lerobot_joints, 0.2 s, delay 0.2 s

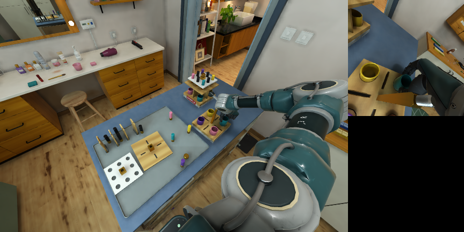R joints 69 91 -106 90 49 -63 120, 355 -640 88, 0 1 -100, -14 -99 -1, 37, tips 15 19 124, 24 71 126, 6 72 125, -11 43 56, -22 42 51. Torso joints 858. Base. Head -39 48. Camera 156 -57 717, 50 -42 -76, -63 -78 1
{"j1.pos": 68.7, "j2.pos": 91.0, "j3.pos": -106.2, "j4.pos": 90.0, "j5.pos": 48.9, "j6.pos": -63.4, "j7.pos": 120.3, "grip.pos": 39, "thumb_x.pos": 14.8, "thumb_y.pos": 19.4, "thumb_z.pos": 124.3, "index_x.pos": 23.7, "index_y.pos": 70.8, "index_z.pos": 125.6, "middle_x.pos": 6.0, "middle_y.pos": 72.5, "middle_z.pos": 125.4, "ring_x.pos": -10.5, "ring_y.pos": 43.3, "ring_z.pos": 55.8, "little_x.pos": -21.8, "little_y.pos": 41.5, "little_z.pos": 51.2, "t1.pos": 857.9, "forward.pos": 0.0, "left.pos": 0.0, "turn_left.pos": 0.0, "pan.pos": -39.1, "tilt.pos": 47.9}

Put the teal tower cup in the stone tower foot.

{"j1.pos": 67.4, "j2.pos": 90.0, "j3.pos": -106.8, "j4.pos": 88.9, "j5.pos": 48.7, "j6.pos": -62.0, "j7.pos": 121.6, "grip.pos": 23, "thumb_x.pos": 15.7, "thumb_y.pos": 30.5, "thumb_z.pos": 122.3, "index_x.pos": 22.7, "index_y.pos": 65.4, "index_z.pos": 124.4, "middle_x.pos": 6.1, "middle_y.pos": 67.3, "middle_z.pos": 124.3, "ring_x.pos": -10.8, "ring_y.pos": 43.6, "ring_z.pos": 55.5, "little_x.pos": -21.3, "little_y.pos": 41.5, "little_z.pos": 51.3, "t1.pos": 857.9, "forward.pos": 0.0, "left.pos": -0.1, "turn_left.pos": 0.0, "pan.pos": -39.1, "tilt.pos": 48.0}
